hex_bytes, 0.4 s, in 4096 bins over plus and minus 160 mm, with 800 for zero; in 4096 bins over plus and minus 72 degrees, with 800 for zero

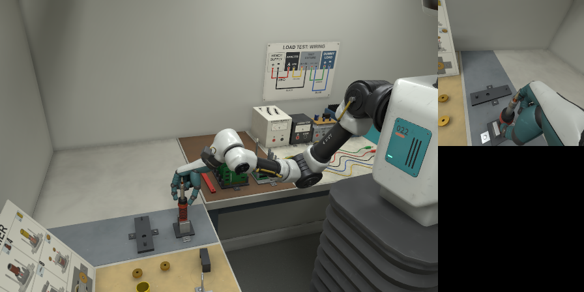R -95 583 801, -17 92 -34, -89 0 45, 21, tips 15 22 124, 15 72 126, 6 43 72, -10 40 63, -21 39 56. Base. Camera 705, 1 45 89, 100 -3 0

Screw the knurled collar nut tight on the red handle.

7F67FE80A9927FB460C8D8008008008008008008027FE80C80180080C7F680580C800800800
